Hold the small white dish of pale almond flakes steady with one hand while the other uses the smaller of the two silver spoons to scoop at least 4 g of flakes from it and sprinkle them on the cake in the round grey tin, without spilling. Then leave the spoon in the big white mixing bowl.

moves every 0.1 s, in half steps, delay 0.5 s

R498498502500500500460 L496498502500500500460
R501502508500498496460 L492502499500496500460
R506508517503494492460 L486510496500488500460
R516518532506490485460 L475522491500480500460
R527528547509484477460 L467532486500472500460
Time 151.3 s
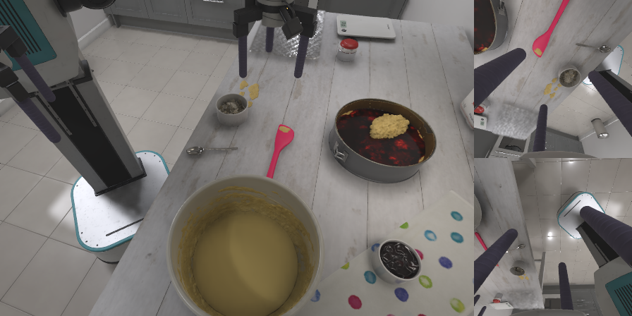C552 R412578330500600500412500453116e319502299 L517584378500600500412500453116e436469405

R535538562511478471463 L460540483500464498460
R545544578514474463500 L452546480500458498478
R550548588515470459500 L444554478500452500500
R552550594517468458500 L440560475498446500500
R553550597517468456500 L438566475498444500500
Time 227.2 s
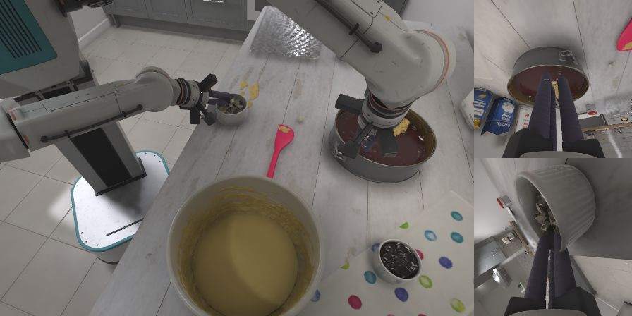C552 R489630409561557555495572431012e373573316 L569612347519594529415501552015e477518377

hold
hold
hold
hold
hold
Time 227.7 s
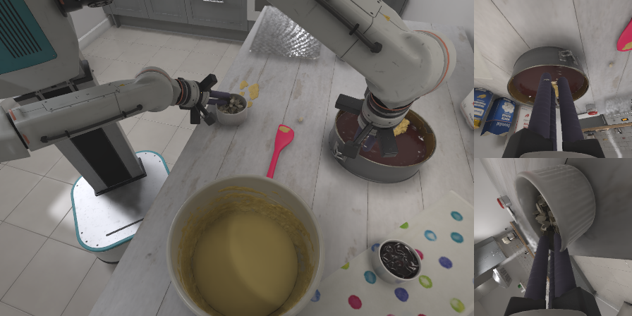C552 R489630409561557555495572431012e373573316 L569612347519594529415501552015e477518377

hold
hold
hold
hold
hold
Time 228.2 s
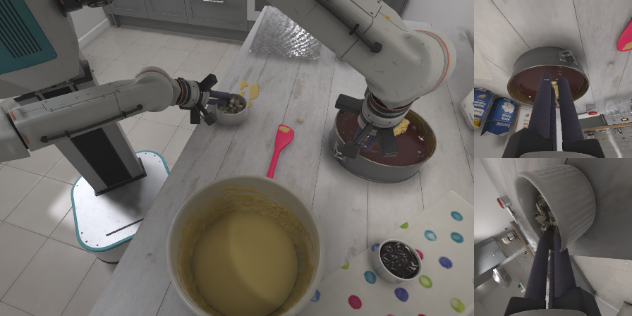C552 R489630409561557555495572431012e373573316 L569612347519594529415501552015e477518377

hold
hold
hold
hold
hold
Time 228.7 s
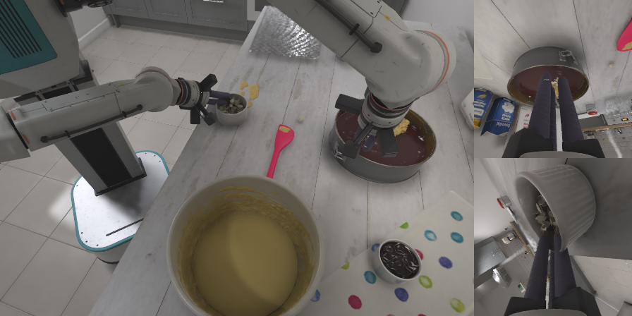C552 R489630409561557555495572431012e373573316 L569612347519594529415501552015e477518377

hold
hold
hold
hold
hold
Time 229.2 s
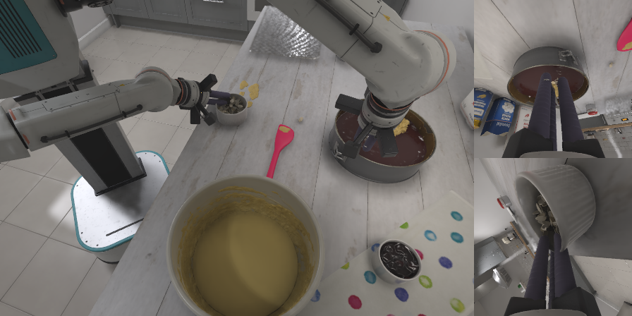C552 R489630409561557555495572431012e373573316 L569612347519594529415501552015e477518377

hold
hold
hold
hold
hold
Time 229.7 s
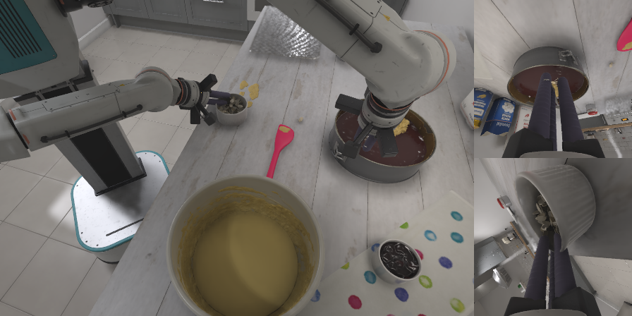C552 R489630409561557555495572431012e373573316 L569612347519594529415501552015e477518377

hold
hold
hold
hold
hold
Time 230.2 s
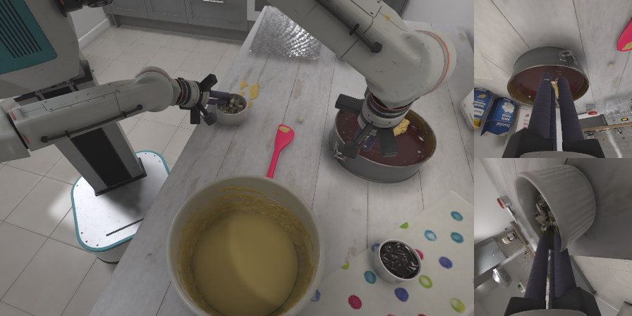C552 R489630409561557555495572431012e373573316 L569612347519594529415501552015e477518377

L479494506494496501500
L461490510488492503500
L444484514481488504500
L431482518477486507500
L425480520475484507500e475428545
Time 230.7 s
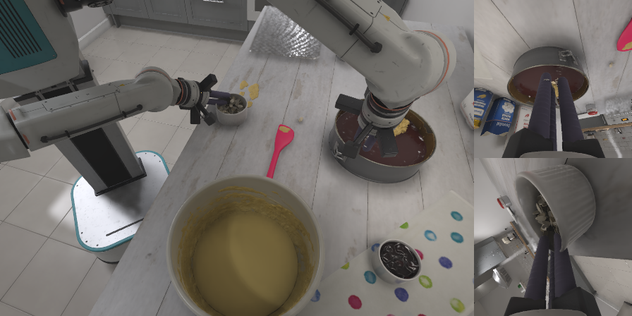C552 R489630409561557555495572431012e373573316 L569612347519594529415501552015e477518377

L421480523473482507500e474430553
L417480525471482509500e470432555
L412480530469482511500e460434552
L408478534469480511500e452438549
L405476539467480510500e447440554
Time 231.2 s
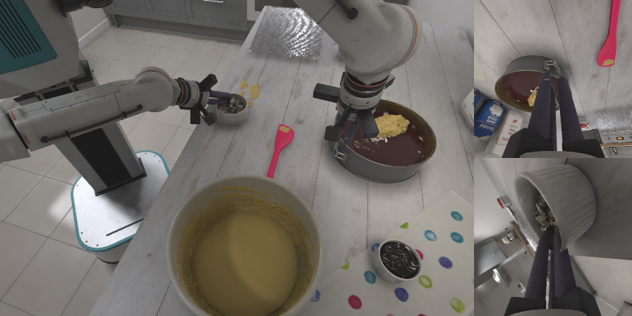C552 R489630409561557555495572431012e373573316 L556609351513598515410505543015e472503384

L404476543465480510500e449444563
L404480545467478510500e454452571
L406484546467480510500e459460576
L417492541471484509500e468472567
L427502536477486505500e485484563
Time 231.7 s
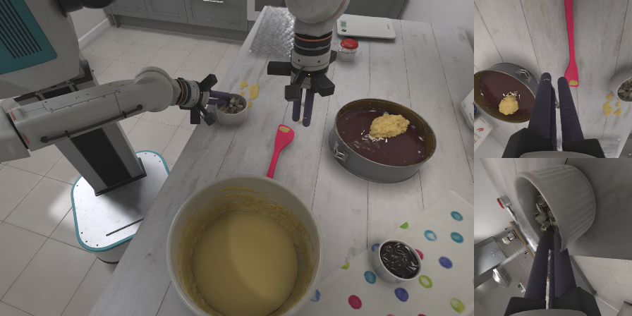C552 R489630409561557555495572431012e373574316 L533604359506599488403508524015e460482399

L438514529481488506500e495492546
L445522524483490504500e500498518
L455522521483494504500e506502503
L463516520480496502500e516506504
L476510519472496501500e531512514
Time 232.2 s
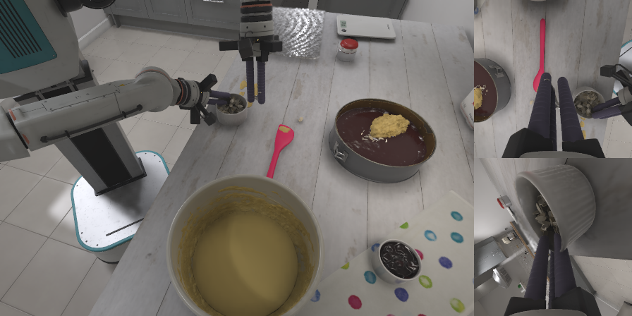C552 R489630409561557555495572431012e373574316 L509601371503591459400505503015e446469419

L486506519468498500500e547520528
L495508511472500499500e549522526
L497508506482500498500e539520514
L498510502492498499500e528516499
L498510498496498500500e523512489
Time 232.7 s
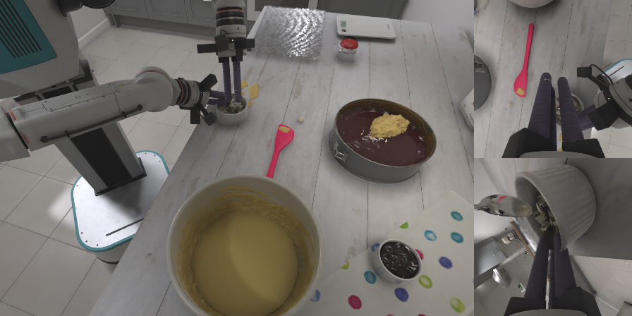C552 R489630409561557555495572431012e373574316 L496606377504582443400502495015e446468426

L496510498496500500500e522512484
L498510500e518512482
L498510500502500498500e512508487
L498510500506500499500e506504497
L496508504510500501500
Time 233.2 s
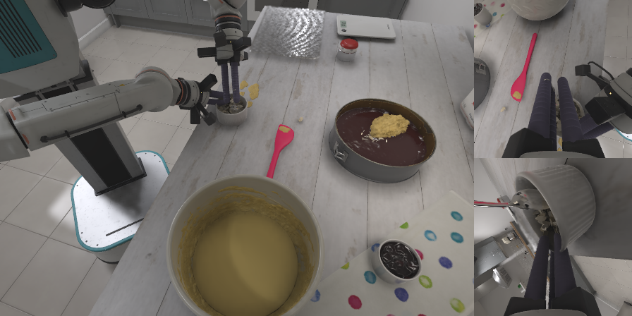C552 R489630409561557555495572431012e373574316 L496609379505570429400501493015e455472431

L497506506512500501500
L498506504514500500500
L498506504516500500500
L497508506516500502500
L497508506516500502500
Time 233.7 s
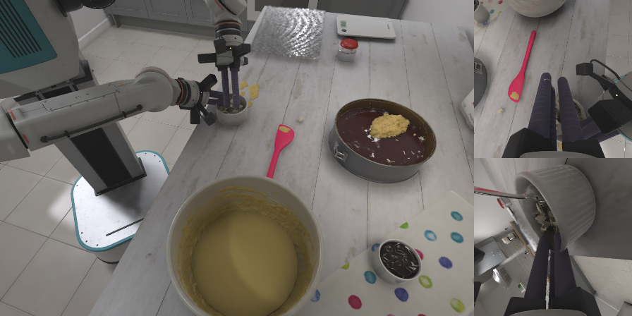C552 R489630409561557555495572431012e373574316 L496612378506571430400502494015e459474428

L498510504518500500500
L498512502520500500500
L496512500520500502500
L498514500522500502500
L498516502522500501500
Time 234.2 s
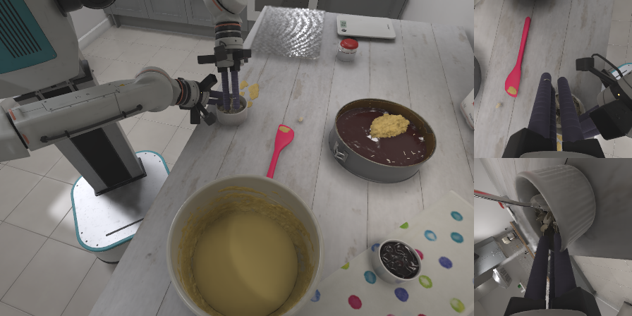C552 R489630409561557555495572431012e373574316 L495615380505581441400501494015e454473419

L498516502522500501500
L498514504522500501500e476522427
L498514502522500502500e474524427
L498512500520500502500e474526431
L498508496520500500500
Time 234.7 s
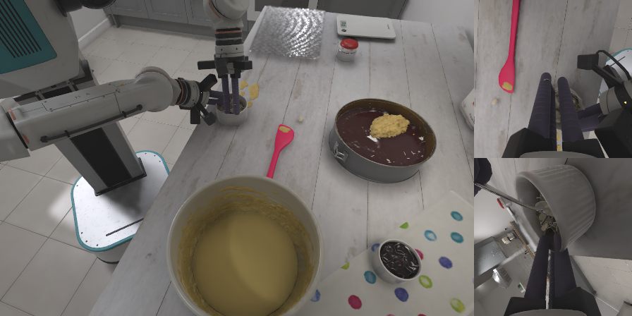C552 R489630409561557555495572431012e373574316 L495619380503591458400501494015e449473405

L497506494520500500500
L497502492522500501500
L499502492524500503500
L499502490524502503500
L499502490526502501500e467538450
